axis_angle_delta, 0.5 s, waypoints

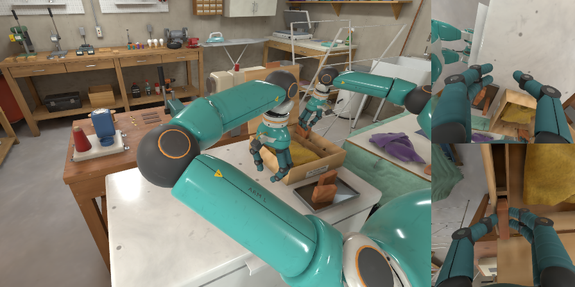R 656 -261 946, 16 2 -99, 2 100 2, 14, tips 0 -16 145, 12 15 147, -12 15 146. L 383 160 1030, 0 -1 -100, 95 30 -1, 34, tips 0 26 146, 12 -25 146, -12 -25 147. Base. Camera -3 492 1424, 77 -35 -53, -42 -91 0

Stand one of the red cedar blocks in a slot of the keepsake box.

right position: 0.0 0.0 0.3; rotation: -0.06 0.99 -0.09 4.7; gripper: 0.1; thumb: 0.0 2.1 -1.0; index: 0.0 -1.9 -0.8; middle: 0.0 -1.7 -0.7
left position: 0.0 0.0 0.0; gripper: 3.4; thumb: 0.0 0.0 0.0; index: 0.0 0.0 0.0; middle: 0.0 0.0 0.0
base: 0.0 0.0 0.0
